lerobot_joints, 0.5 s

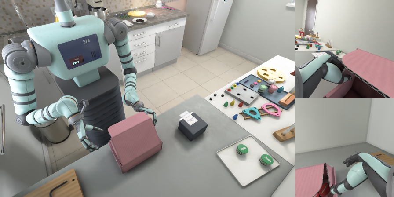R joints 1 25 -29 135 16 -90 127, 397 -145 178, 49 55 -68, 73 -68 -3, 69, tips 12 -2 105, 18 80 106, 3 80 106. L joints 1 12 -35 106 -35 -58 146, 467 105 118, 76 -48 -43, -58 -80 -13, 2, tips 12 -31 105, 17 -48 106, 4 -45 105. Torso joints 379. Base. Camera 797 -199 775, -53 46 -71, 65 76 0
{"right_j1.pos": 0.9, "right_j2.pos": 25.5, "right_j3.pos": -28.9, "right_j4.pos": 135.5, "right_j5.pos": 16.1, "right_j6.pos": -90.0, "right_j7.pos": 126.7, "right_grip.pos": 86, "right_thumb_x.pos": 12.4, "right_thumb_y.pos": -2.0, "right_thumb_z.pos": 104.6, "right_index_x.pos": 18.1, "right_index_y.pos": 80.0, "right_index_z.pos": 105.7, "right_middle_x.pos": 3.2, "right_middle_y.pos": 80.2, "right_middle_z.pos": 105.7, "left_j1.pos": 1.4, "left_j2.pos": 11.6, "left_j3.pos": -34.5, "left_j4.pos": 106.0, "left_j5.pos": -34.6, "left_j6.pos": -57.8, "left_j7.pos": 145.6, "left_grip.pos": 3, "left_thumb_x.pos": 12.2, "left_thumb_y.pos": -31.4, "left_thumb_z.pos": 104.8, "left_index_x.pos": 17.4, "left_index_y.pos": -47.8, "left_index_z.pos": 105.9, "left_middle_x.pos": 3.9, "left_middle_y.pos": -44.8, "left_middle_z.pos": 105.1, "t1.pos": 379.3, "forward.pos": 0.0, "left.pos": 0.0, "turn_left.pos": 0.0}

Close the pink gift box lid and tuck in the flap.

{"right_j1.pos": 15.4, "right_j2.pos": 29.1, "right_j3.pos": -20.5, "right_j4.pos": 130.3, "right_j5.pos": 54.2, "right_j6.pos": -103.5, "right_j7.pos": 119.0, "right_grip.pos": 86, "right_thumb_x.pos": 12.5, "right_thumb_y.pos": -1.4, "right_thumb_z.pos": 104.6, "right_index_x.pos": 18.1, "right_index_y.pos": 79.6, "right_index_z.pos": 105.6, "right_middle_x.pos": 3.3, "right_middle_y.pos": 79.7, "right_middle_z.pos": 105.7, "left_j1.pos": 1.7, "left_j2.pos": 11.8, "left_j3.pos": -34.6, "left_j4.pos": 105.6, "left_j5.pos": -34.3, "left_j6.pos": -57.5, "left_j7.pos": 145.4, "left_grip.pos": 0, "left_thumb_x.pos": 10.8, "left_thumb_y.pos": -34.3, "left_thumb_z.pos": 103.3, "left_index_x.pos": 17.4, "left_index_y.pos": -42.6, "left_index_z.pos": 104.1, "left_middle_x.pos": 3.9, "left_middle_y.pos": -44.1, "left_middle_z.pos": 104.0, "t1.pos": 379.2, "forward.pos": 0.0, "left.pos": -0.1, "turn_left.pos": 0.0}
